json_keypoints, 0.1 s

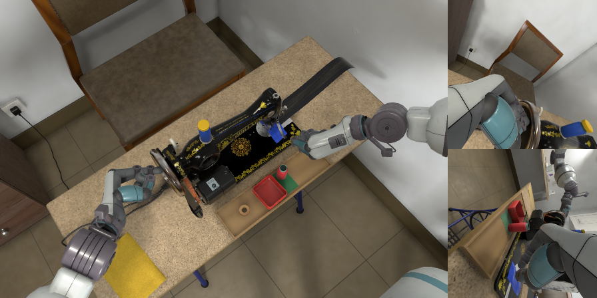R 589 -366 830, 70 0 -71, 2 100 3, 0, tips 21 46 153, 25 70 155, 9 55 92. L 697 31 952, -1 -92 -38, -95 -11 30, 0, tips 30 -54 100, 27 -52 151, 8 -54 93. Base. Camera 324 61 1800, 35 -21 -91, -59 -81 -3
{"right": {"points": [504.3, -366.6, 915.5, 588.6, -376.1, 830.0, 589.0, -356.1, 830.6], "thumb": [21.5, 46.0, 153.0], "index": [24.6, 69.8, 155.4], "middle": [8.6, 54.6, 92.5]}, "left": {"points": [698.7, 141.5, 997.8, 687.8, 29.4, 955.1, 706.8, 31.7, 949.1], "thumb": [29.6, -54.2, 99.9], "index": [27.1, -52.4, 150.6], "middle": [8.2, -54.4, 93.1]}, "base": [0.0, 0.0, 0.000]}

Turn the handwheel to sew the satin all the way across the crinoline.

{"right": {"points": [504.4, -368.1, 914.7, 588.7, -377.5, 829.2, 589.1, -357.2, 829.8], "thumb": [21.4, 45.9, 153.0], "index": [24.6, 69.9, 155.4], "middle": [8.6, 54.6, 92.6]}, "left": {"points": [736.2, 133.3, 966.4, 724.9, 21.2, 923.9, 743.9, 23.3, 918.0], "thumb": [29.7, -54.6, 99.4], "index": [26.8, -53.0, 150.8], "middle": [8.1, -54.3, 92.9]}, "base": [0.1, 0.0, 0.000]}
